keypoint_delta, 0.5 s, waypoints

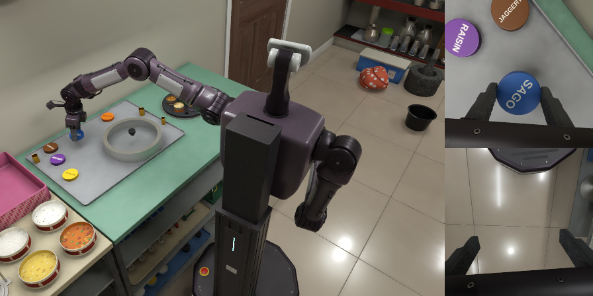R 425 1119 1096, 0 100 0, -86 0 51, 110. L -600 980 1158, -16 99 -1, -9 0 100, 58. Base. Camera 1851, 2 67 74, 100 -3 0

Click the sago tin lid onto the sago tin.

R501500500499501501499500501 L632476624525500500478499524 B500500500
